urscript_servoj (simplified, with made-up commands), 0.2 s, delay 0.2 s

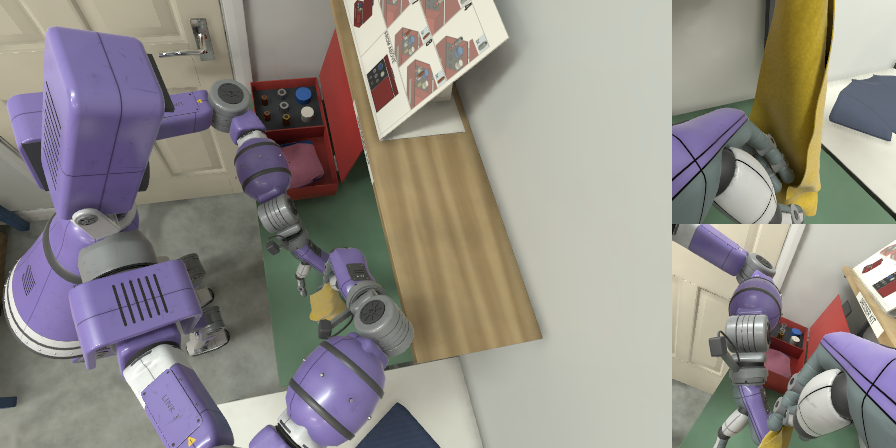R joints 4 112 31 104 150 -71 -48, 403 -250 337, -16 16 -97, 34 93 9, 0, tips 10 54 120, 20 40 121, 3 59 130, -13 47 121. L joints 102 10 -92 105 51 -44 87, 384 -236 143, -36 -51 -78, -84 54 4, 21, tips 15 -29 125, 21 -66 125, 4 -65 126, -12 -66 122. Torso joints 422. Base. Camera 259 -389 1113, 24 28 -93, 89 -43 11
right: servoj([0.0735, 1.9483, 0.5490, 1.8188, 2.6176, -1.2324, -0.8409])
right: rq_move(255)
right: set_thumb([0.010, 0.054, 0.120])
right: set_index([0.020, 0.040, 0.121])
right: set_middle([0.003, 0.059, 0.130])
right: set_ring([-0.013, 0.047, 0.121])
left: servoj([1.7756, 0.1755, -1.6099, 1.8251, 0.8816, -0.7730, 1.5156])
left: rq_move(199)
left: set_thumb([0.015, -0.029, 0.125])
left: set_index([0.021, -0.066, 0.125])
left: set_middle([0.004, -0.065, 0.126])
left: set_ring([-0.012, -0.066, 0.122])
set_torso([0.422])
set_base([0.000, 0.000, 0.0000])

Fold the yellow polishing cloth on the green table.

right: set_thumb([0.017, 0.061, 0.118])
right: set_index([0.019, 0.037, 0.119])
right: set_middle([0.004, 0.043, 0.123])
left: servoj([1.7747, 0.1731, -1.6095, 1.8250, 0.8792, -0.7748, 1.5177])
left: rq_move(239)
left: set_thumb([0.015, -0.037, 0.125])
left: set_index([0.021, -0.059, 0.125])
left: set_middle([0.004, -0.055, 0.126])
left: set_ring([-0.012, -0.057, 0.122])
set_base([0.000, 0.000, -0.0004])
